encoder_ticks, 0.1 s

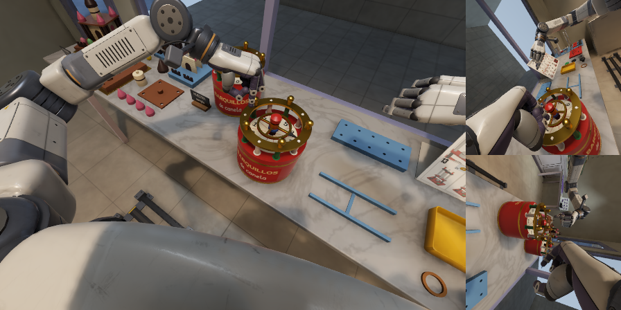R joints 81 84 -70 122 116 -44 -87, 502 -256 272, 75 13 -64, -17 98 0, 19, tips 15 23 124, 16 71 126, 7 44 74, -10 40 66, -22 39 60. L joints 74 50 -60 112 110 -60 -21, 464 68 249, -3 -30 -95, -18 94 -29, 0, tips 22 -44 80, 17 -47 124, 6 -44 74, -10 -40 67, -22 -39 60. Torso joints 632. Camera 116 18 550, 53 14 -84, 26 -97 0
2972,3005,1253,3435,3366,1547,1060,19,15,23,124,16,71,126,7,44,74,-10,40,66,-22,39,60,2886,2620,1361,3327,3299,1363,1804,0,22,-44,80,17,-47,124,6,-44,74,-10,-40,67,-22,-39,60,632

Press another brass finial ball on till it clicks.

2971,3005,1252,3435,3365,1547,1061,18,15,23,124,15,71,126,7,44,75,-10,41,66,-21,39,59,2857,2657,1363,3399,3282,1391,1830,0,21,-44,80,17,-48,124,6,-44,74,-10,-40,67,-22,-39,60,632
